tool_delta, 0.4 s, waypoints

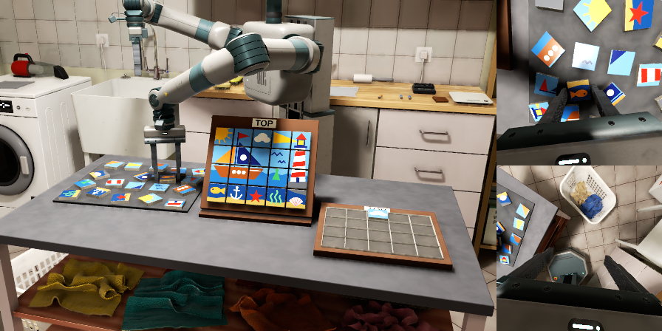R -434 310 1939, 0 100 0, -17 0 98, 128. L -264 584 1488, 0 100 0, -99 0 -14, 60. Base. Camera 610, 0 35 94, 100 0 0

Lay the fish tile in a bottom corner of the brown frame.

R500500500 L501500500500500500484 B500500500
